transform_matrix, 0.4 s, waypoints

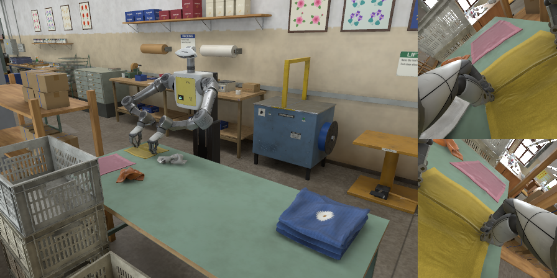R 534 -128 819, 3 0 -100, 100 1 3, 2, tips 16 36 135, 25 53 135, 6 56 136, -11 52 132. L 535 73 819, 3 -1 -100, -100 0 -3, 1, tips 16 -38 135, 24 -54 136, 6 -56 135, -11 -52 132. Base. Camera 1750 1651 1600, -71 -62 -33, -65 76 -1
right matrix: -0.008 1.000 0.026 0.534 1.000 0.008 0.002 -0.128 0.002 0.026 -1.000 0.819; gripper: 0.002; thumb: 0.016 0.036 0.135; index: 0.025 0.053 0.135; middle: 0.006 0.056 0.136; ring: -0.011 0.052 0.132
left matrix: 0.002 -1.000 0.026 0.535 -1.000 -0.002 -0.005 0.073 0.005 -0.026 -1.000 0.819; gripper: 0.001; thumb: 0.016 -0.038 0.135; index: 0.024 -0.054 0.136; middle: 0.006 -0.056 0.135; ring: -0.011 -0.052 0.132
base: 0.000 0.000 0.000

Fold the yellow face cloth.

right matrix: -0.008 1.000 0.026 0.536 1.000 0.008 0.001 -0.130 0.001 0.026 -1.000 0.833; gripper: 0.000; thumb: 0.021 0.073 0.119; index: 0.020 0.035 0.127; middle: 0.006 0.046 0.130; ring: -0.011 0.053 0.132
left matrix: 0.004 -1.000 0.025 0.535 -1.000 -0.004 -0.003 0.073 0.003 -0.025 -1.000 0.832; gripper: 0.000; thumb: 0.021 -0.074 0.120; index: 0.020 -0.035 0.127; middle: 0.005 -0.046 0.130
